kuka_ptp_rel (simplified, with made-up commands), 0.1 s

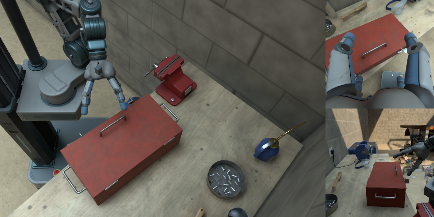R joints -46 82 -33 131 41 40 143, 298 -194 203, 9 -69 -72, -77 41 -49, 160, tips 0 -93 158, 93 0 158, 0 93 158, -93 0 158. Torso joints 541. Camera 422 -748 1102, 8 51 -86, 100 -5 7

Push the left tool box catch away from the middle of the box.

PTP_REL {A1 -1.14, A2 -1.44, A3 1.19, A4 0.43, A5 1.42, A6 -0.97, A7 1.76}
